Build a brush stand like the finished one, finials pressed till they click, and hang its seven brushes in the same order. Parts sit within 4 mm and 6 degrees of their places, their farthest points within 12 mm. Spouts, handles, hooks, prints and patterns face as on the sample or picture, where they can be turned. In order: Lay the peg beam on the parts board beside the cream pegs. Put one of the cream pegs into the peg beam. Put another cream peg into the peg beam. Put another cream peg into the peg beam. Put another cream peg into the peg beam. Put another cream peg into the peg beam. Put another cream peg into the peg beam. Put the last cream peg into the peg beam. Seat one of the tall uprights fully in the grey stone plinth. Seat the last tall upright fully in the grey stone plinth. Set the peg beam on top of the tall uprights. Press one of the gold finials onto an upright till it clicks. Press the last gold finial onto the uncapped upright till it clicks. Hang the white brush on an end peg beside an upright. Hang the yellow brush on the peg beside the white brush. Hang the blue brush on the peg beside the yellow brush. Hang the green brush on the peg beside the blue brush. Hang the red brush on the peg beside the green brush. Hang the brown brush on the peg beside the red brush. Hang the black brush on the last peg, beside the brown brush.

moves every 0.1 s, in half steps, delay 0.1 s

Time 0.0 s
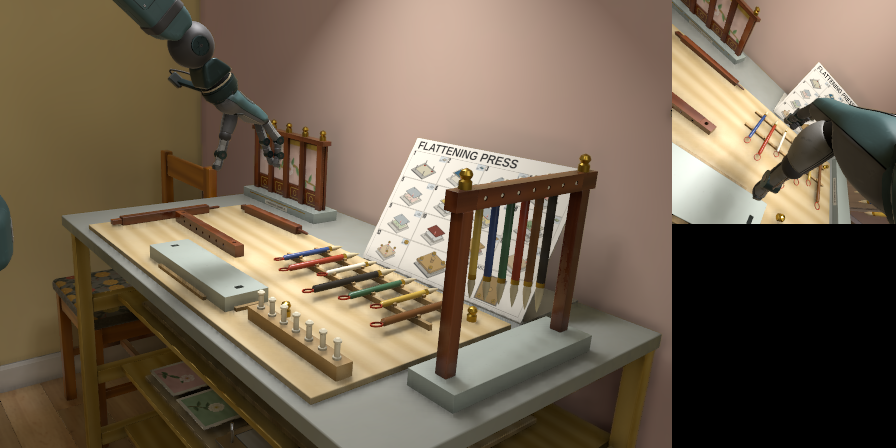C516 R461555546500600500580500560096t515488623i521606624m504606625e381453482

hold
Rm500498500
Ri498500500m500481499
Ri496500500m500456485
Ri495500500m501445462
Rm502459456
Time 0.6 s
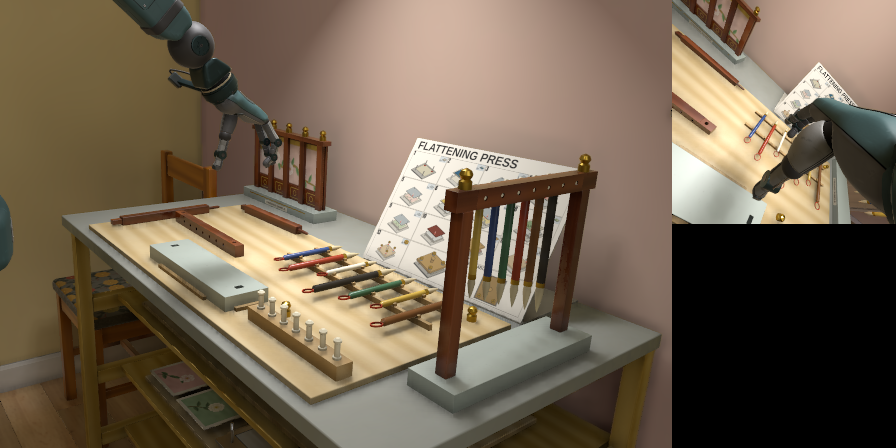C516 R461555546500600500580500560086t515488623i518605624m504573618e381453482

Ri498500500
Rm501496487
Rm501498493
Rm500500495
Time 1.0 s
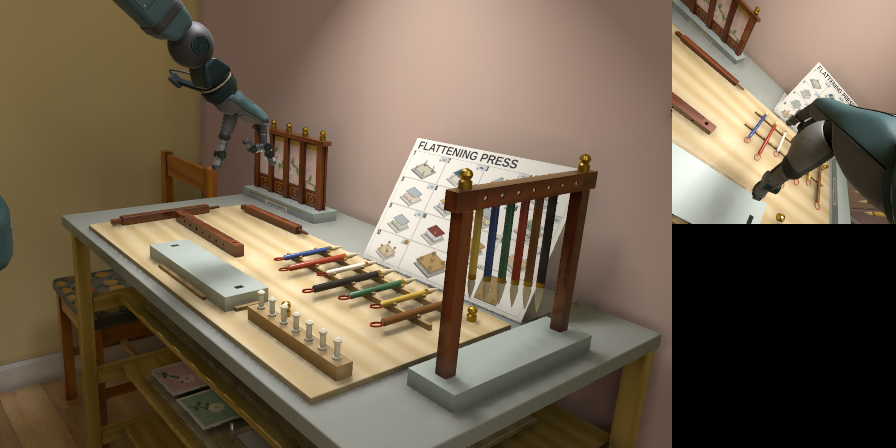C516 R461555546500600500580500560072t515488623i516605624m506544579e381453482

B501500496
B504500485
B508500470
B512500454
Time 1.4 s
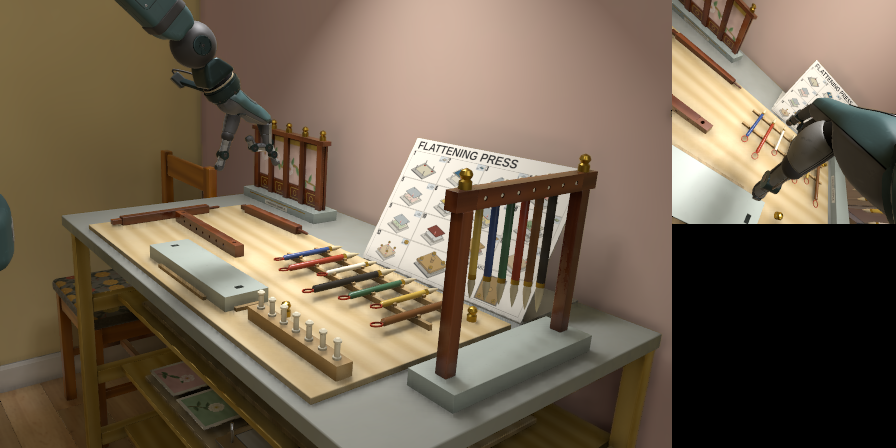C516 R464555543500600500582500558072t515488623i516605624m506544575e382453482

R502500498 B515499442
R502500498 B517499432
B519499427
B520499424
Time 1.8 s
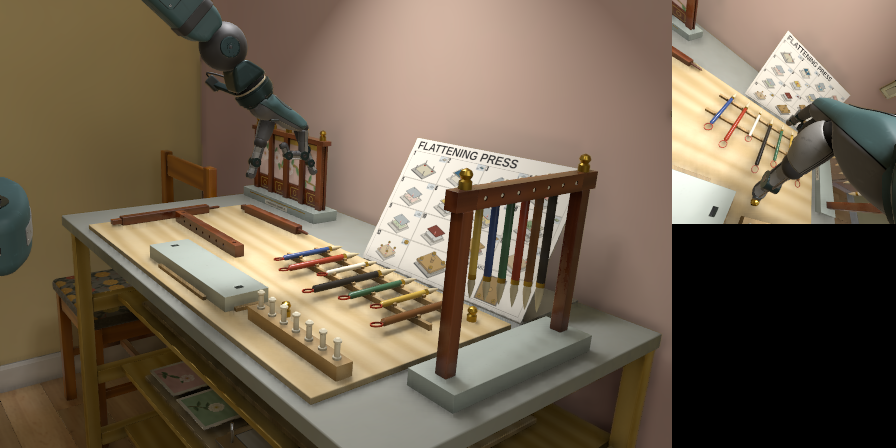C516 R482555526500600500590500543072t515488623i516605624m506544574e390452480

R500500498 B520499424
R500500498 B519499428
B517499435
B515499445
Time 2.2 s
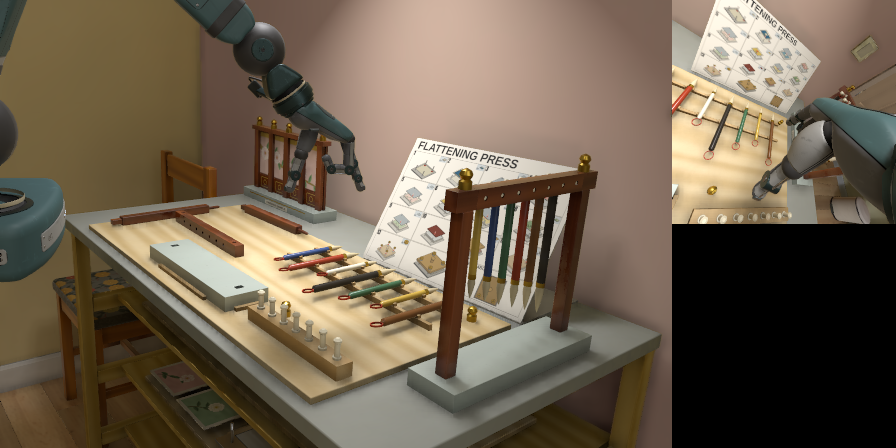C516 R501555500500600500597500522072t515488623i516605624m506544574e401453475

B511499457
B507500472
R498498502 B503500487
R498498504 B496500493
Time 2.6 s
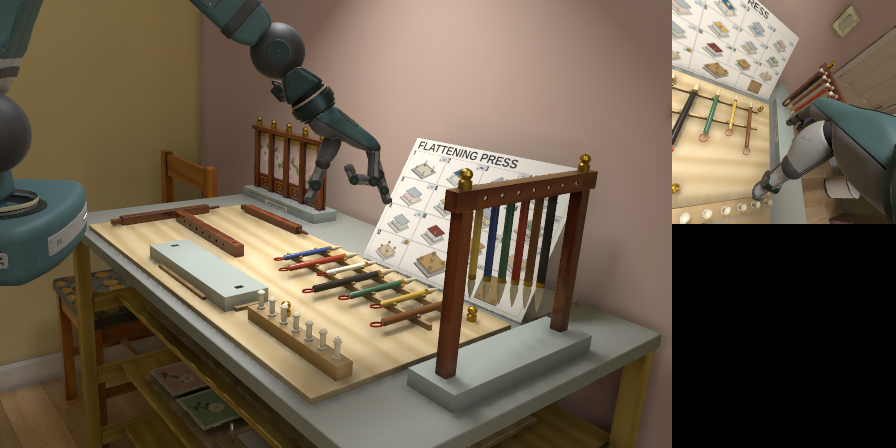C516 R508555485500600500599500511072t515488623i516605624m506544574e407453471

B486500488
B474500476
R496498496 B463501464
B452502455
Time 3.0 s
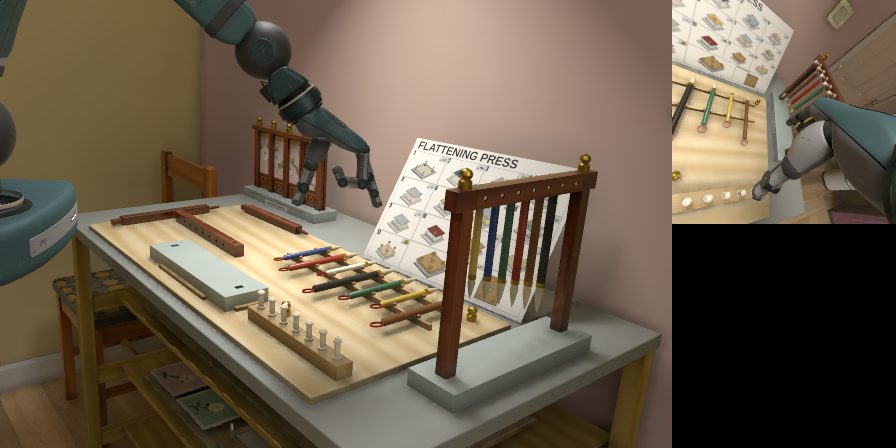C516 R502555478500600500600500507072t515488623i516605624m506544574e402453469

B444502447
R496498500 B438503442
B434504436
R500500498 B431504434
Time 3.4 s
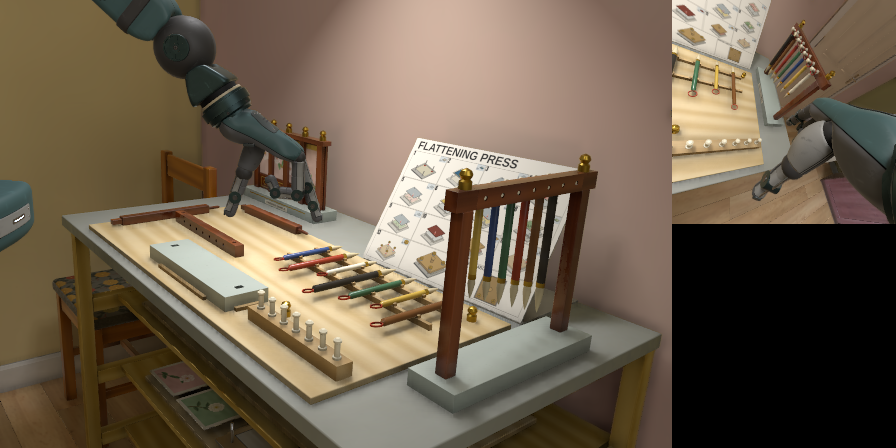C516 R478555456500600500600500491072t515488623i516605624m506544574e380453463

B430504435
B432504436
B435504439
B440503444
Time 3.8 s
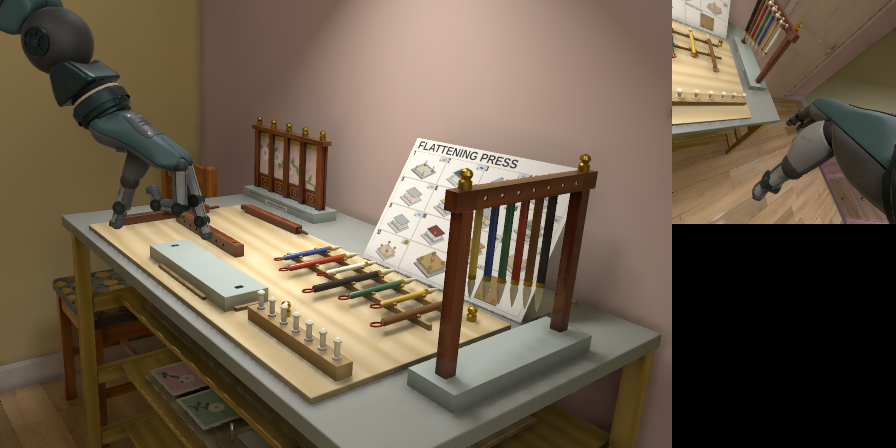C516 R445555434500600500596500472072t515488623i516605624m506544574e351453460

B448503452
R502500500 B457502459
B467501469
R502500500 B478501481
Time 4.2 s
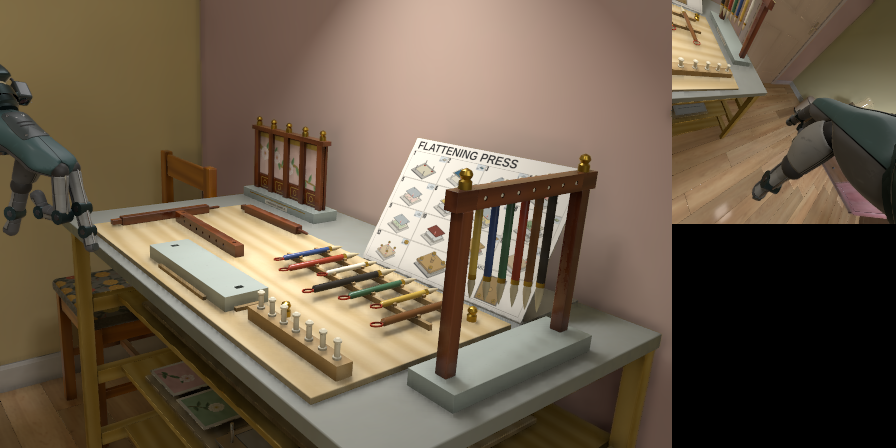C516 R420555423500600500591500459072t515488623i516605624m506544574e327453461

B489501490
R504502500
hold
hold
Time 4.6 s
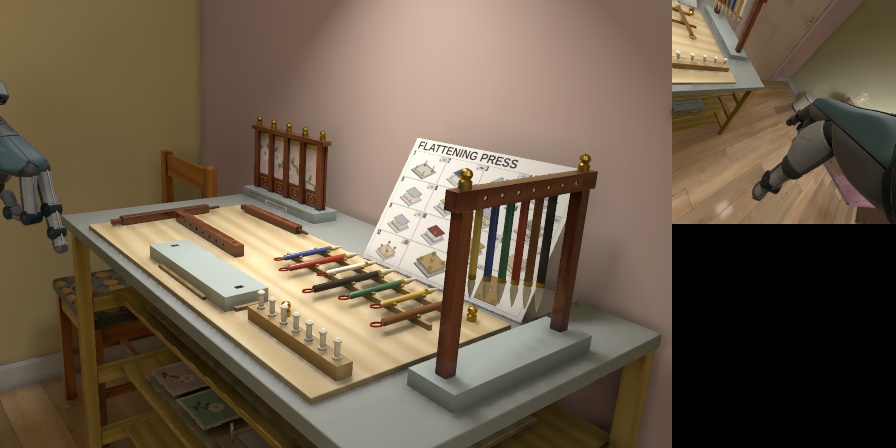C516 R415555422500600500590500457072t515488623i516605624m506544574e321453462

hold
hold
hold
hold
R500502516500496500500 B500500500
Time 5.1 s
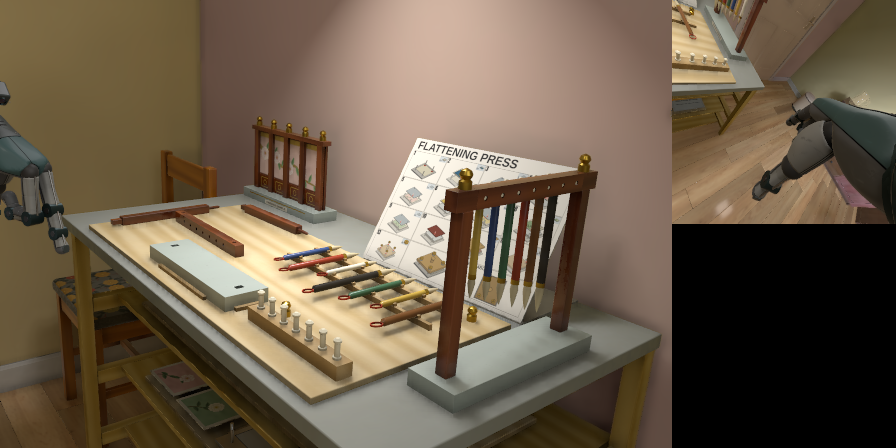C516 R415555422500600500590500457072t515488623i516605624m506544574e321453462

R502506536500492500500
R507512569502486500500
R509516593502482498500t500505501i499495501
R511520614502478498500t500512501i500489501
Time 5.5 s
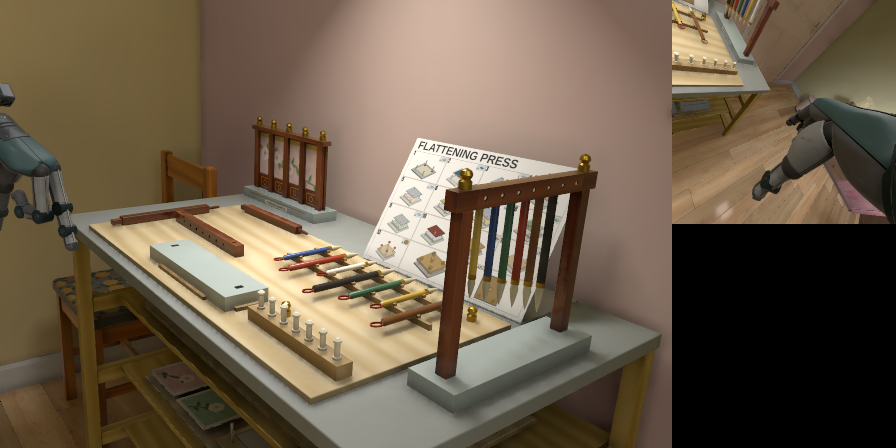C516 R415556429500600500593500462072t515488623i516605624m506544574e321452464

R511520626502474498500t500513501i500487501
R513522632502472500500t500513500i500487500
R514522634504472500500t500512500i500487500
R512522634504472500500t500513500i500487500
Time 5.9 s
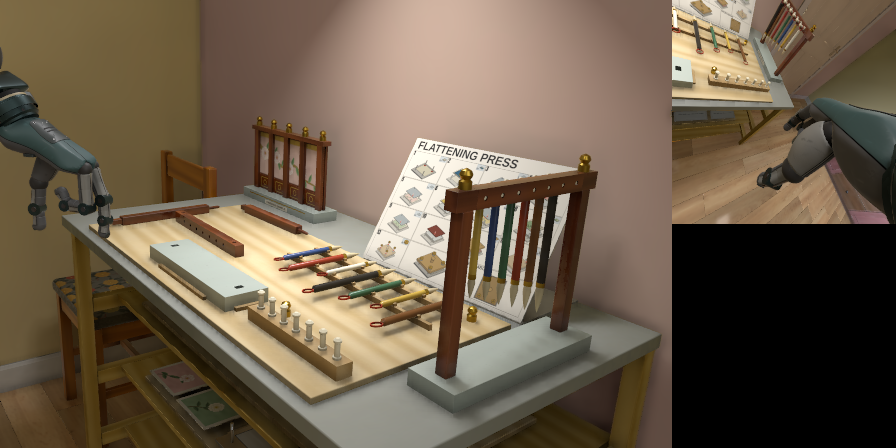C516 R418560453501600501598499479051t515502624i515591625m506544574e321452468

R512522636504472498500t500513500i500487500
R512522636504472498500t500511500i500488500
R512522636504474500500t500509500i500495500
R514522636504474500500t500498500
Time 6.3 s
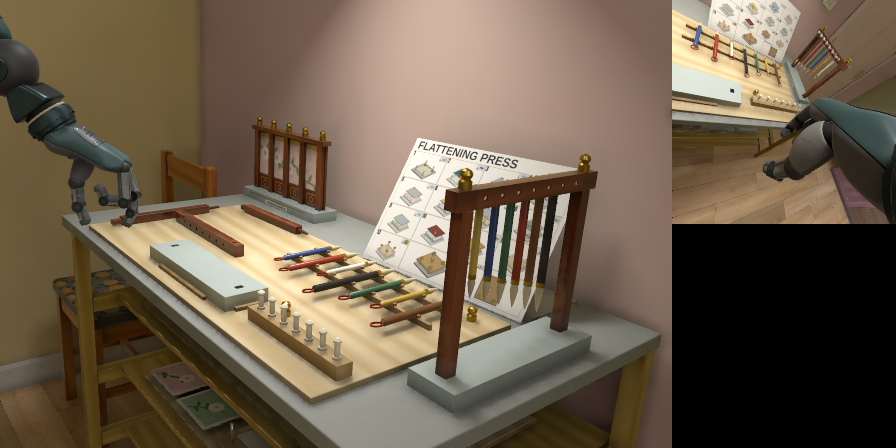C516 R420565479500600502600500499028t515517624i515575625m506544574e326453473

R512522638504474500500t500505499i500492499m500500499
R512522638504474500500t500503500i500498500m501500500
R510522636504474500500t501510499i501492499m500500499
R510522636504476500500t500501500i500502500m500500501
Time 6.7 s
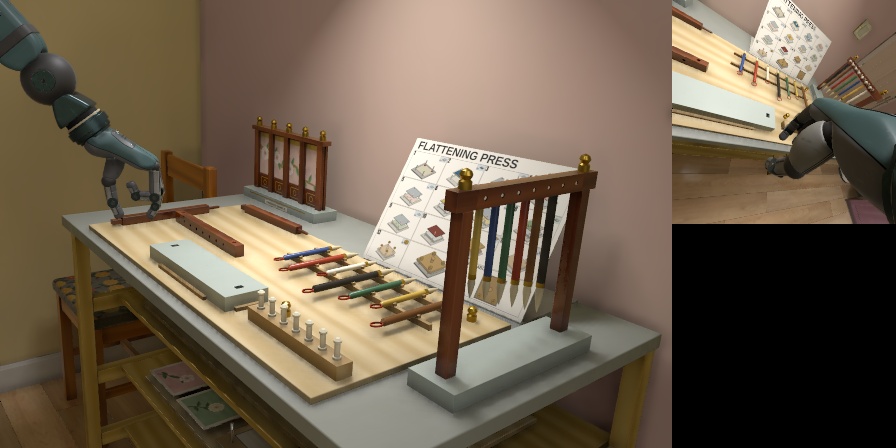C516 R423569506499600504599500517020t515521624i516569625m506544574e333456481

R510524638504478500500
R510524638504478500500
R510524636504480500500
R510522634504480500500
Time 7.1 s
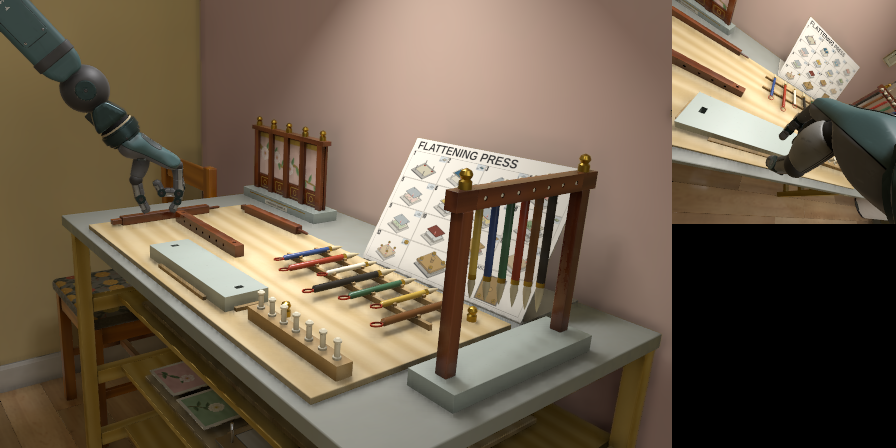C516 R425574533498600505594500533019t515523624i516570625m506544575e341462491

R510522634504482500500
R510524634504482500500
R510524634504484500500
R510526634504486500500
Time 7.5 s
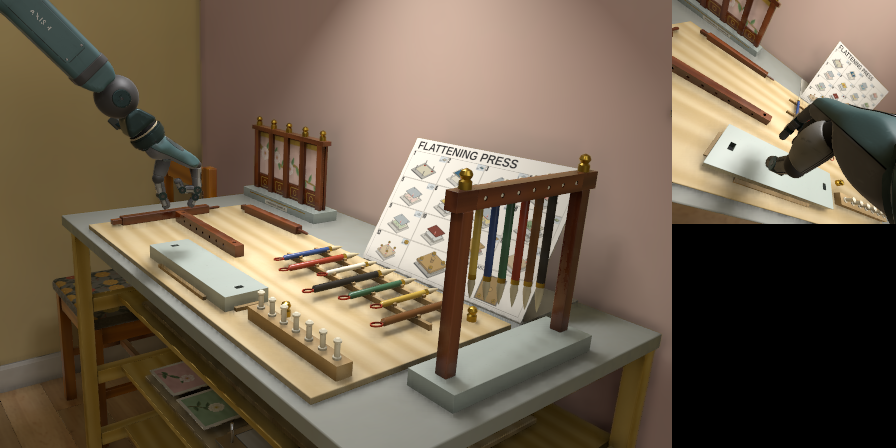C516 R427579560496600506589501545020t515523624i516571625m506544575e347471503

R511528632504486500500
R511532630504486500500
R509534624504488500500
R509540609504490500500
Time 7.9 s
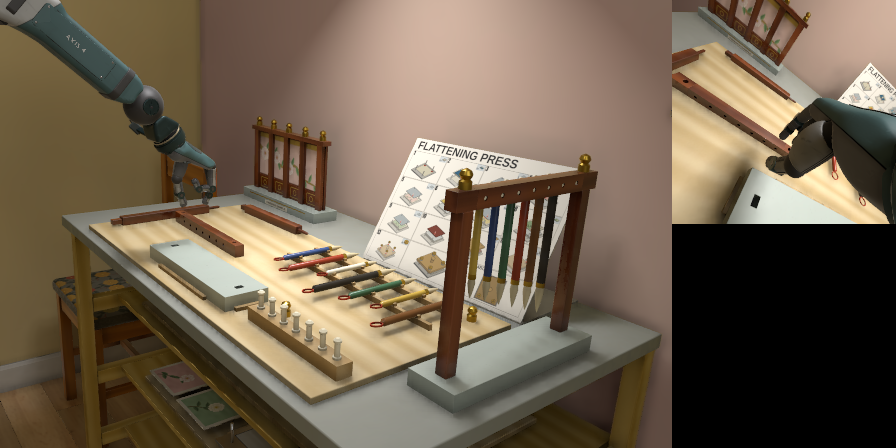C516 R429585586495600507584501554020t515523624i516571625m506544575e353484517

R507544589502492500500
R506544559
R503538532502498498500
R501528512
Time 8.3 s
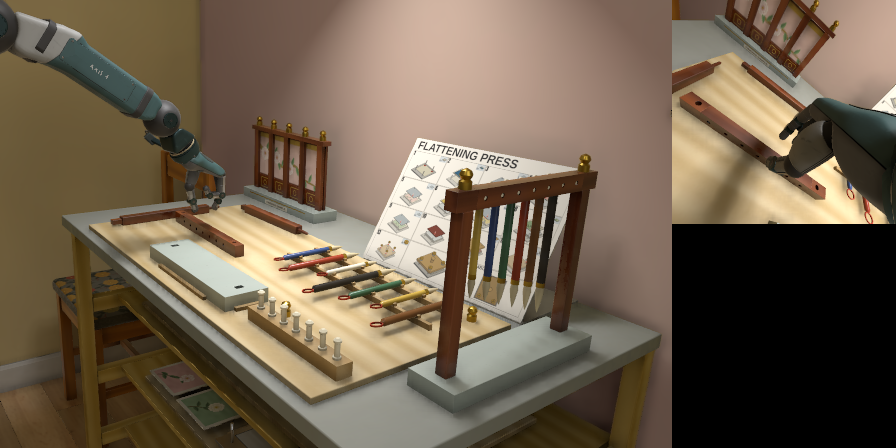C516 R431594605493600507581501559020t515523624i516571625m506544575e356501527

R500516502
R500510500
hold
hold
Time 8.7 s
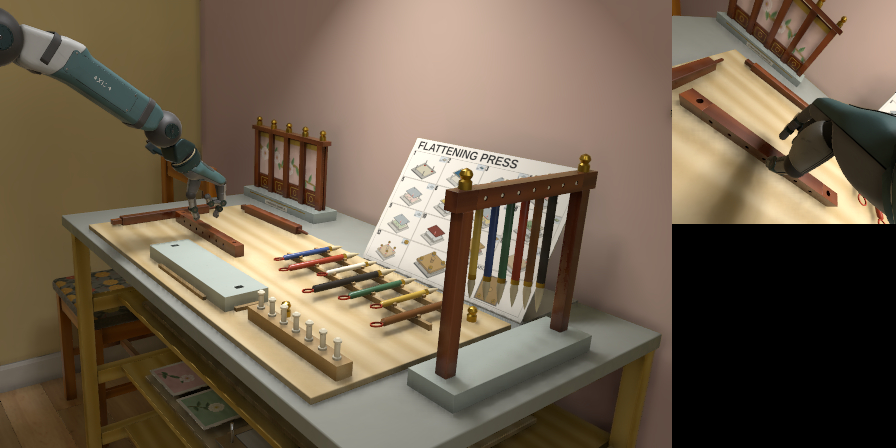C516 R431598606494599508581500559020t515523624i516571625m506544575e357504528

hold
R500510500
R502524502
R502534502
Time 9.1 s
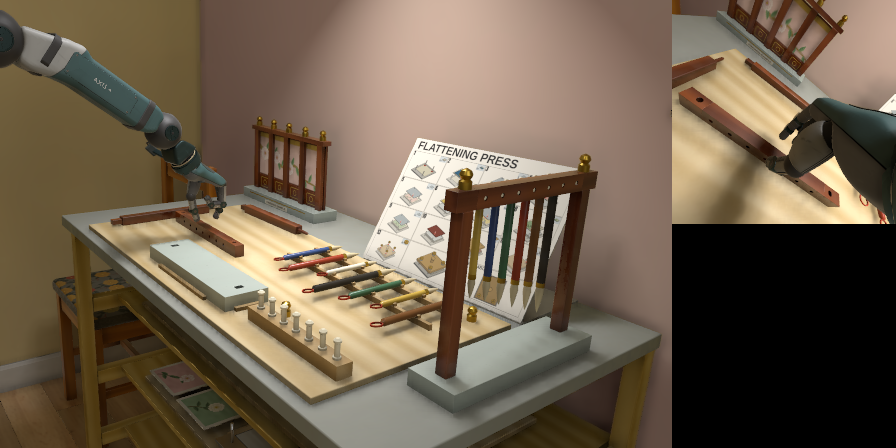C516 R431599607494599508581500559020t515523624i516571625m506544575e357505528

R500536500t500504500i500497500
R500524500502502500500
R500514500
R500504500500500500500t499503500i499497500
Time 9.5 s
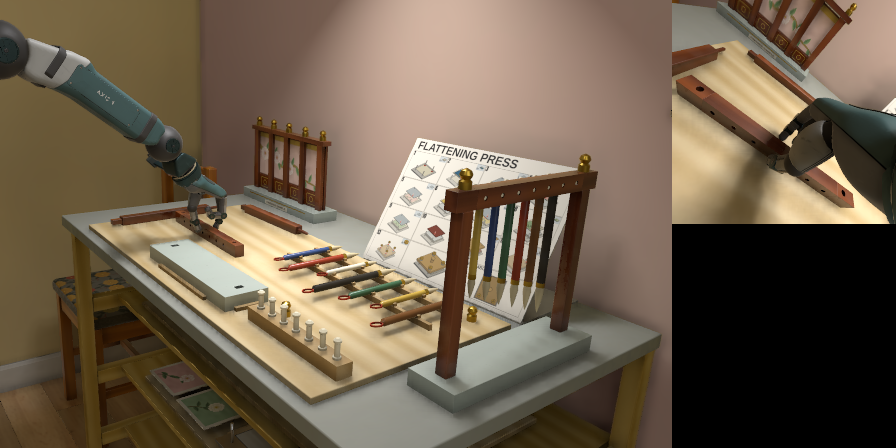C516 R431605607494599509581500558015t516526624i516569625m506544575e358509529

Rt499503500i499497500
Rt500503500i500497500
Rt500503500i500496500
Rt500503500i500496500
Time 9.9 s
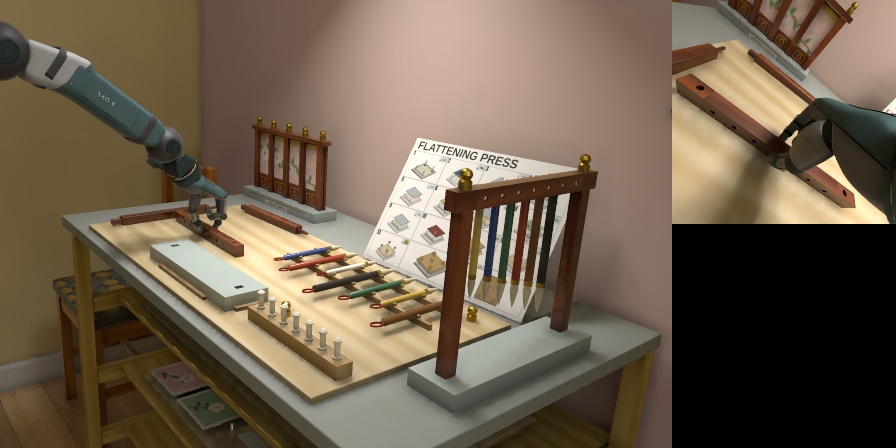C516 R431606607494599509581500559011t515529624i515566625m506544575e358509530

Rt500499500i500496500
Rt500503499i500497499m500500499
Rt501513496i502488496m500500497
R500498500t503524492i504479492
R500482500t503526490i504477490m500500497
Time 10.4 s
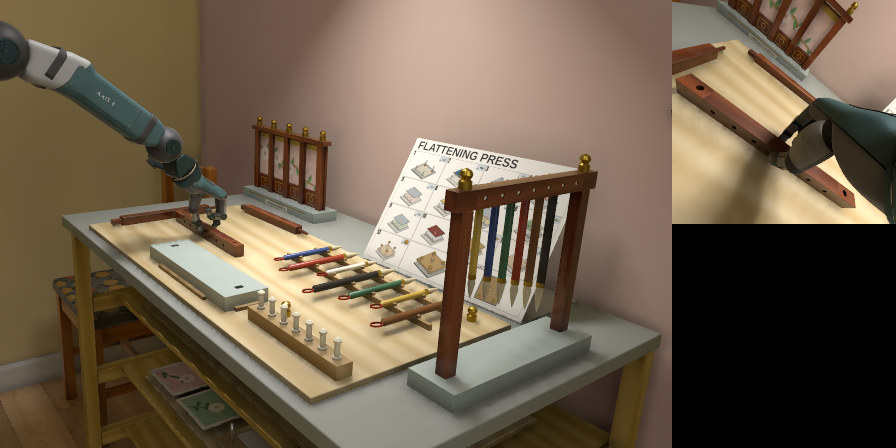C516 R431606607494599508581500559007t515531624i516562625m506544573e358509530

R501464494i504476490m500500497
R501442474496500502500m500500497
R502432446489502507500m500500497
R505440412483502510500t503523491m500500497
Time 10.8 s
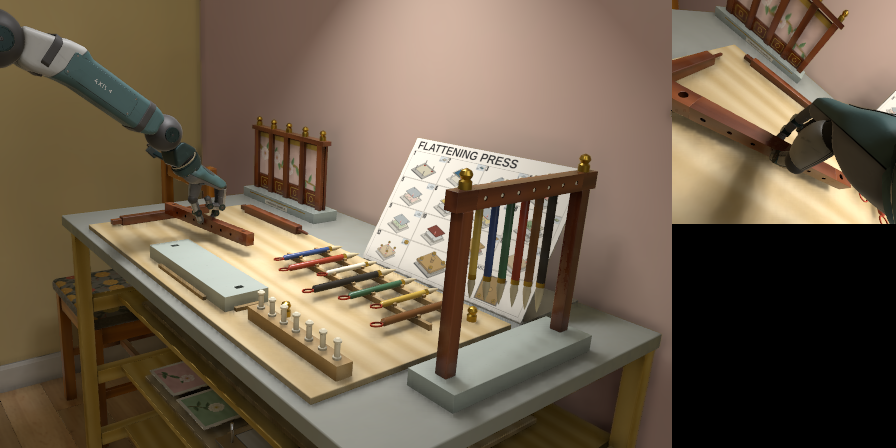C516 R431598603493600507581502558005t513533623i521562625m506544569e357504528

R508460386478502514500t507523491i499475489m500500497
R509476372476504518500
R509482370478504520500t509523491m500500497
R507484368478504520500i504476490m500500497
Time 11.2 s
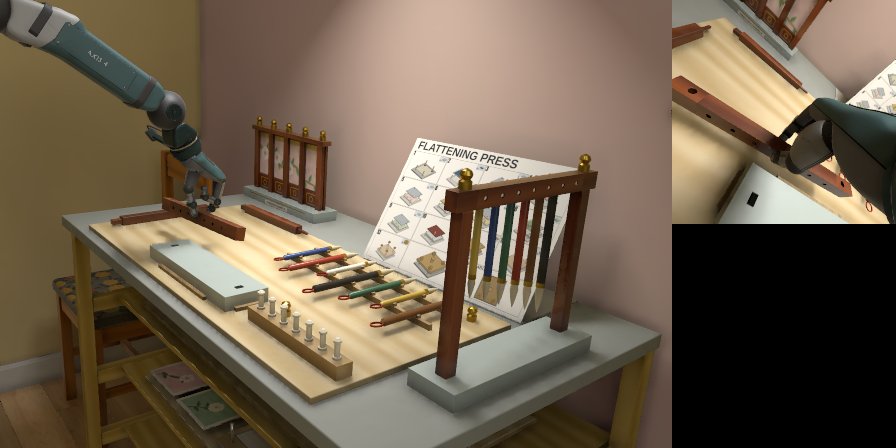C516 R432590580483598493582518555006t515532623i515562625m506544566e358492519

R510486366480504520500
R510488364480504522500m500501498
R510490364482506522500
R510490366483506524500t500524491
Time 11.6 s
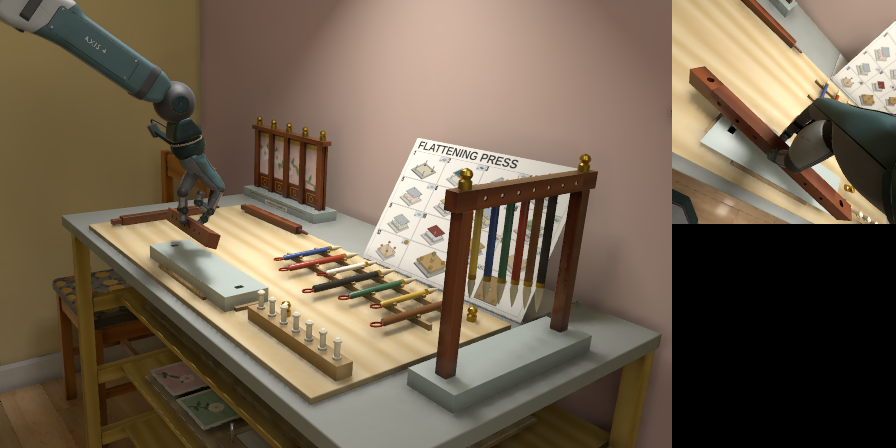C516 R433587553469593480579537548006t518532624i515562625m506544563e360486509

R510492366485508525500
R512492365487508525500
R512492365489510525500
R510494364491510527500
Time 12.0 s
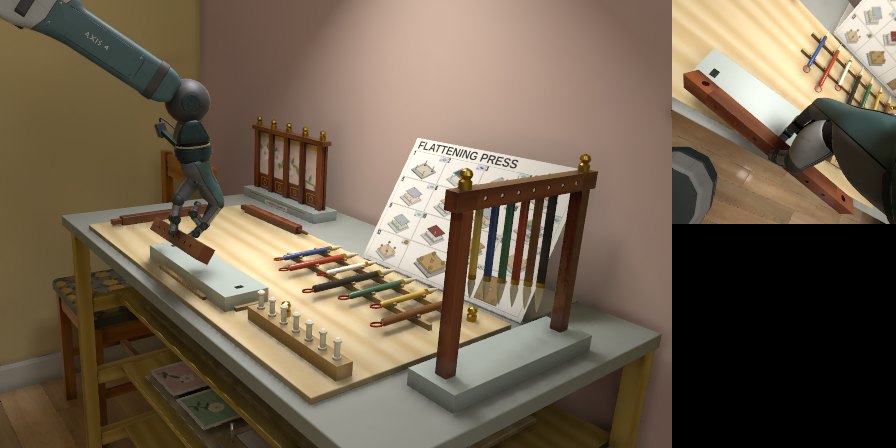C516 R435585525453584473574554540006t517532624i516562625m506545562e365486499

R509498368493510525500
R508500378496510522500
R509500396498510518500
R506502422499508514500
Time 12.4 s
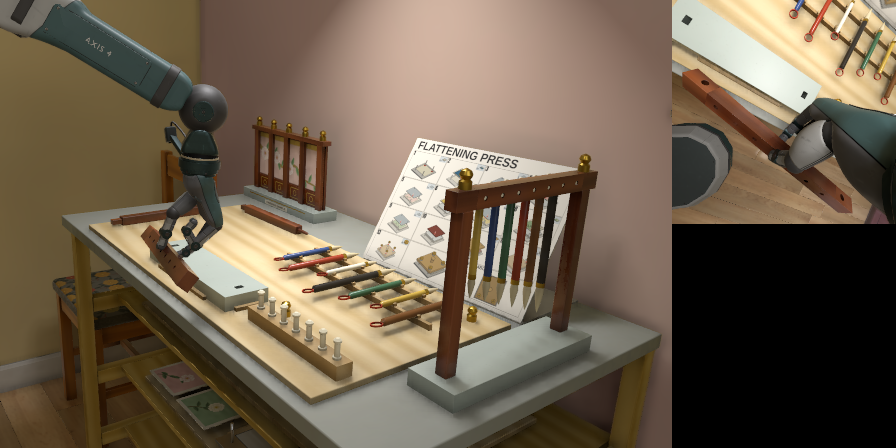C516 R436584499438574474567567532006t517532624i516562625m506545562e370489487

R505504446499506510500
R503504468499504506500
R502500482
R501500492
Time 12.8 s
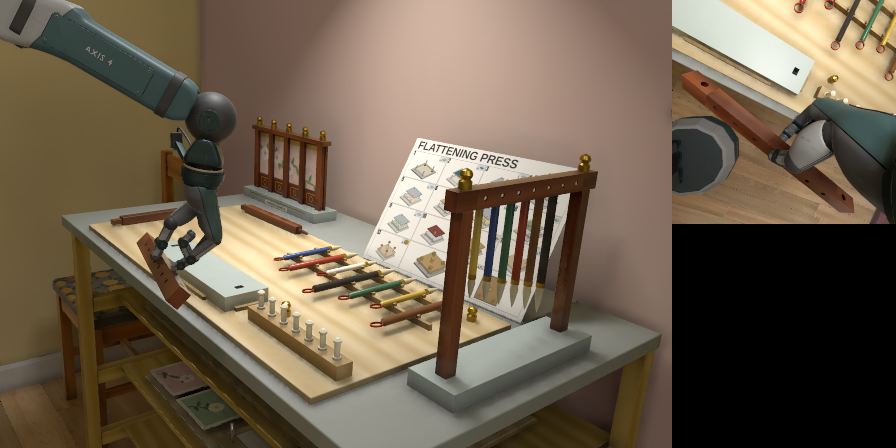C516 R437585489432570476564571528006t516532624i516562625m506545562e374493481

hold
R500500500
hold
R498498500500502500500
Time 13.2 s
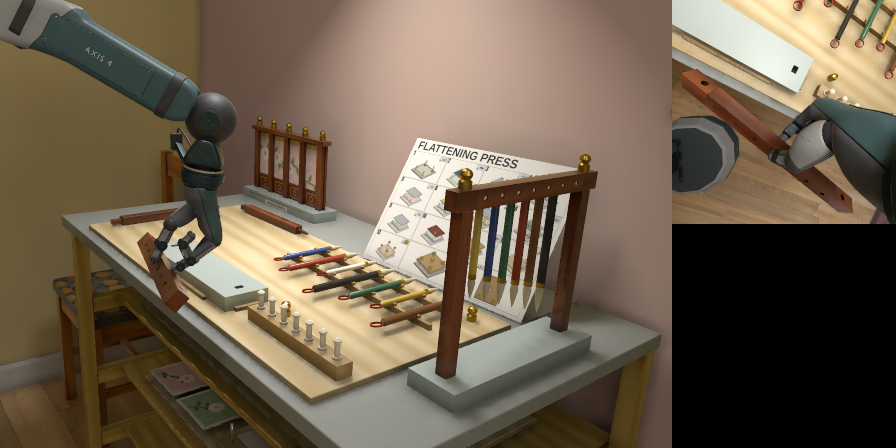C516 R437585488432570476564571529006t516532624i516562625m506545562e374493480

hold
hold
R500500500 B501500501
B507500508
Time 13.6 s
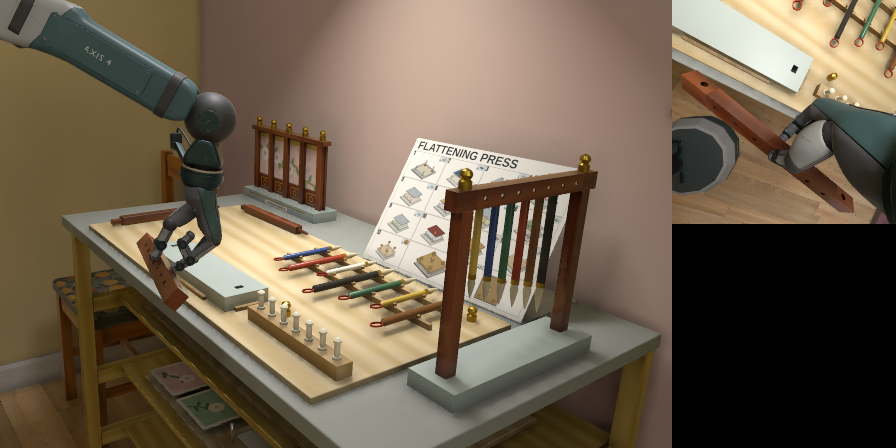C516 R437585488432570477564571528006t516532624i516562625m506545562e374493480

B520500523
B535501540
R504502502 B548502554
B556503563
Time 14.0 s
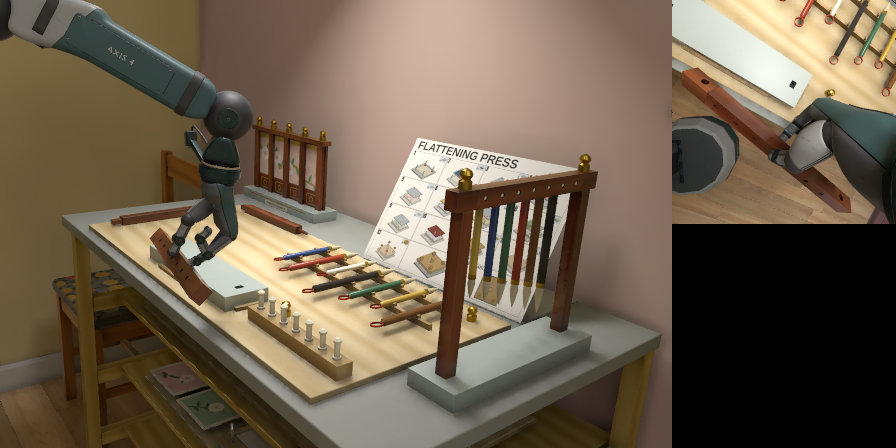C516 R445585496434570472562571533006t516532624i516562625m506545562e380493483

R500500502500498500500t500524491 B562504570
B564504572
R502500502 B562504569
B555503562
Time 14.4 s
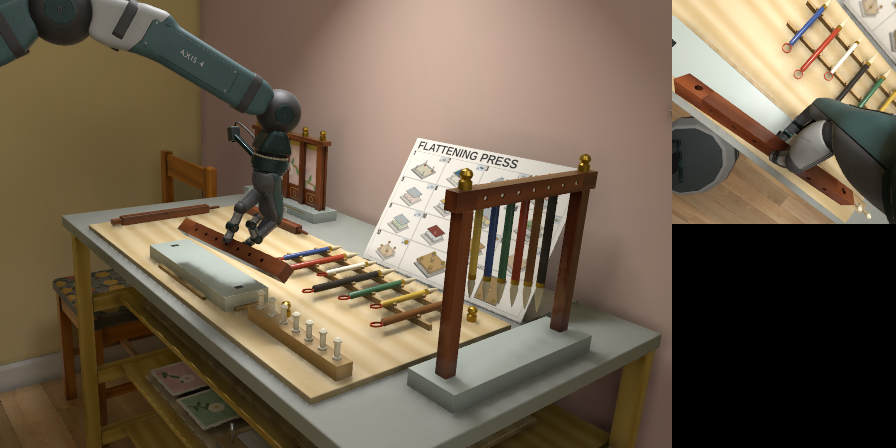C516 R462585519442570459554571545006t514532624i516562625m506545562e401493493

R498498500 B546503552
Rt505524491 B534502538
B520501521
R498496496
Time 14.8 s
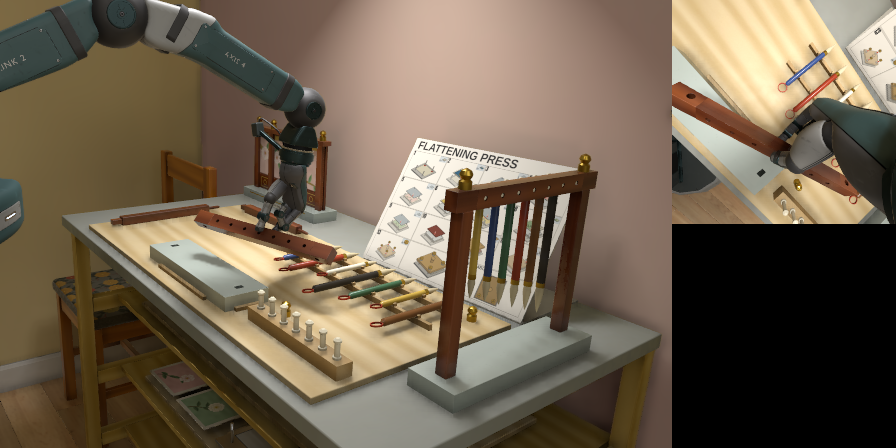C516 R472585538448570451547571552006t513532624i516562625m506545562e416493504

R498496496500502500500
hold
hold
hold
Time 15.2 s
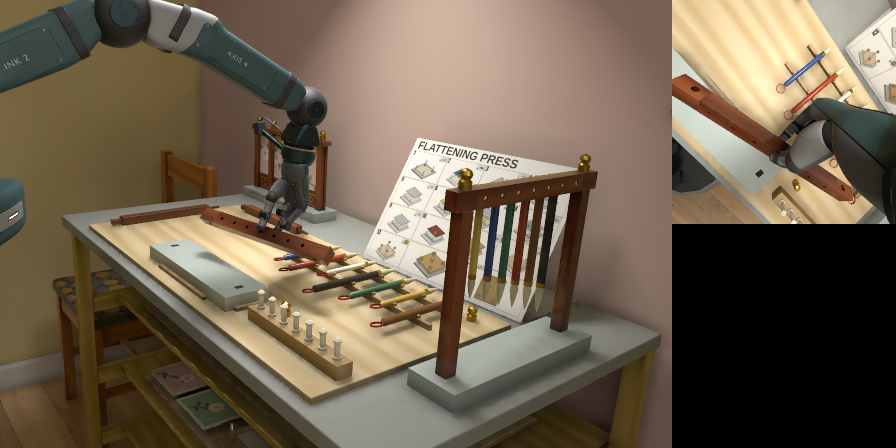C516 R472585537448570451547572552006t514532624i516562625m506545562e418493504

hold
R507502487500502500500 B500500500
R519506472500504500500
R534512447500508502500
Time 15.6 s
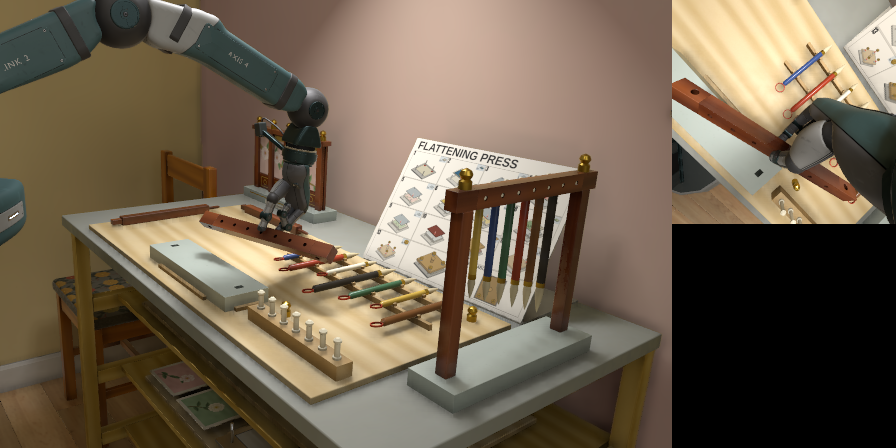C516 R473585536447570452547572551006t514532624i516562625m506545562e418493504

R546518426500512502500
R558522407500514504500
R565526398500516504500
R567526396500516504500
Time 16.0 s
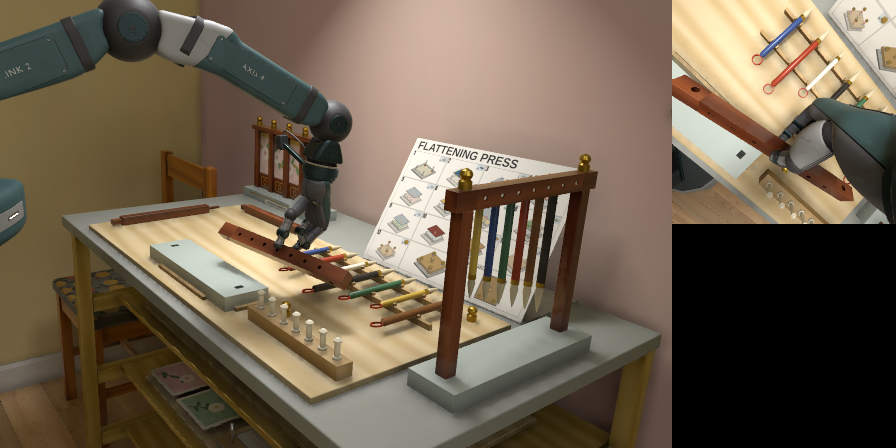C516 R483589520442568456550573547006t514532624i516562625m506545562e424498497

R563528398500514502500
R553530413502512502500
R539532430500508502500t505524491
R525534456500504500500
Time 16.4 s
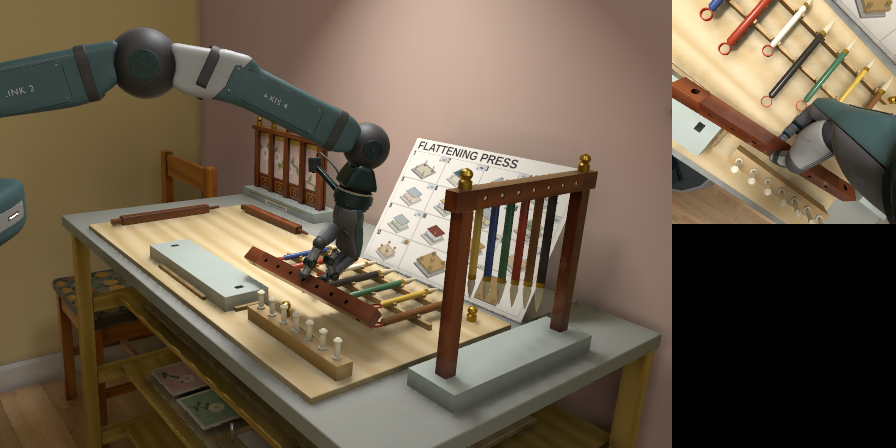C516 R495595500436567463553574542006t514532624i516562625m506545562e432510486

R510534479
R503526494
R500516500500500500500
R500506502
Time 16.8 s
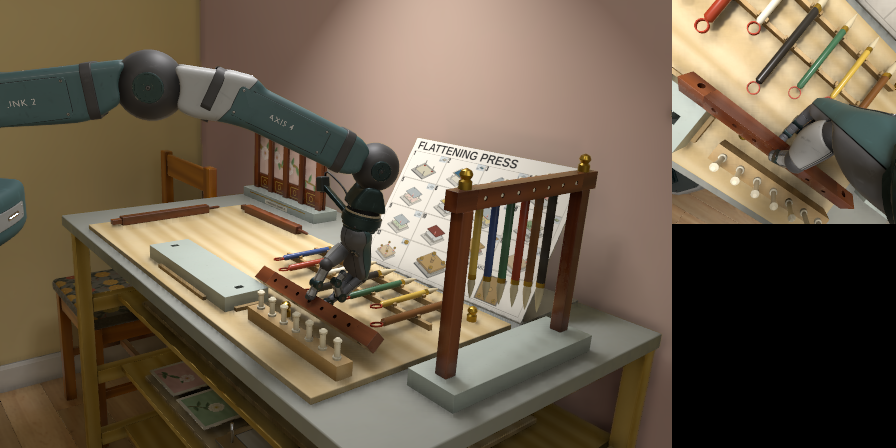C516 R498602495435567464553574542006t516532624i516562625m506545562e435517483

hold
hold
hold
R500512500500504498500
R500524498498508496500
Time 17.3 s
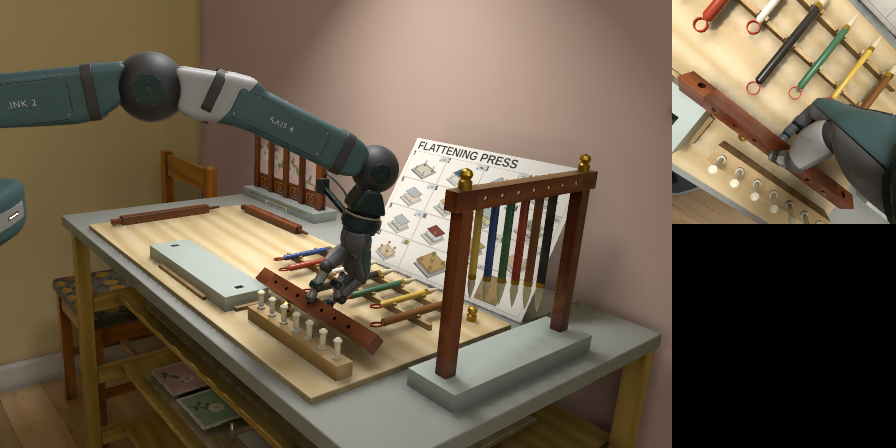C516 R497602496435567464553574542006t516532624i516562625m506545562e435518483

R500522498
R498512500t502519493i503481493
R498502500500500500500t500506498i501494498
Rt499499500i500501500
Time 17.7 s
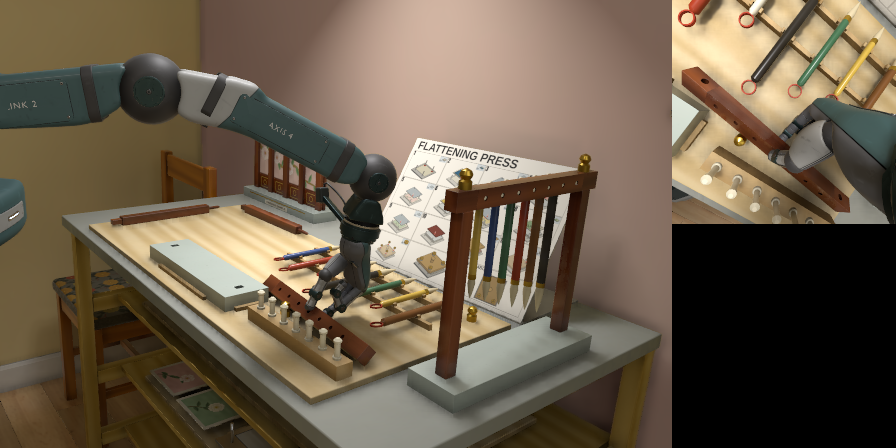C516 R498606495435568466556573539006t517532624i516562625m506545562e435518483

Rt499497500i500503500
Rt500496500i500504500
R500500500t500497500
hold
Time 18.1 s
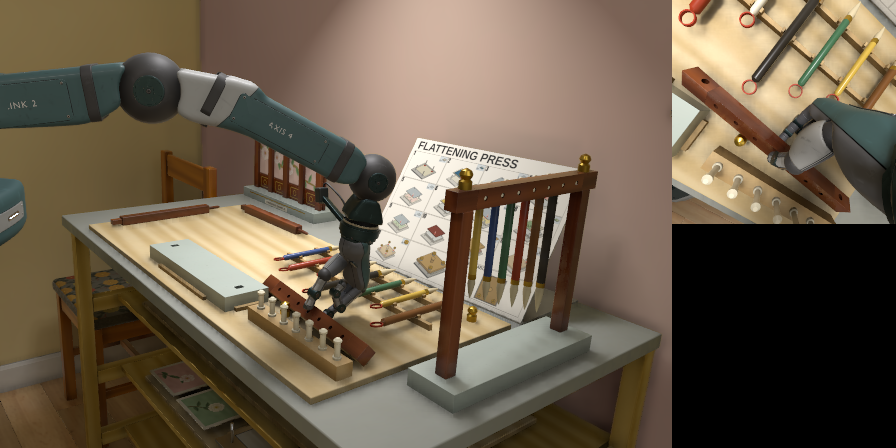C516 R497606495435568466556573539011t516529624i516566625m506545562e435518483

hold
R502500500
R508500505
R513498509500498500500
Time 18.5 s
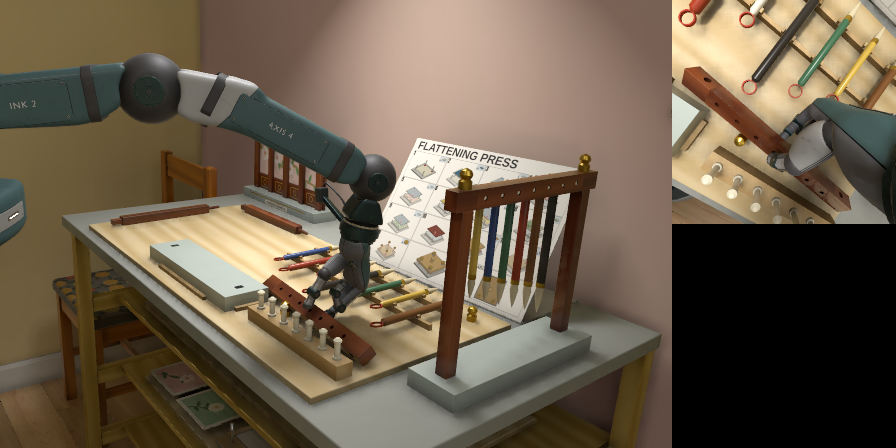C516 R498606495435568466556573539014t516527624i516567625m506545562e435519483

R517498512
R515498510
R509498507t500499500i500499500m500499502
Rt500498500m500499506
